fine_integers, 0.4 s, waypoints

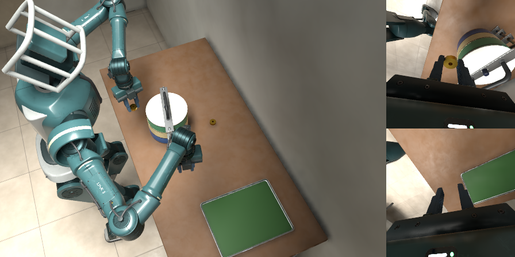R 365 -358 256, 0 0 -100, 97 -22 0, 32. L 275 9 211, 3 -18 -98, 98 21 0, 29. Base. Camera 184 -908 1435, 19 50 -85, 93 -38 -1
36514,-35839,25635,-24581,-19554,-34,3199,27487,921,21139,18819,23286,-1806,2878,0,0,0

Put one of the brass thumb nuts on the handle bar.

36532,-35856,25636,-24582,-19553,-36,3199,32871,3593,22357,13229,26929,-1018,35,1,-2,0
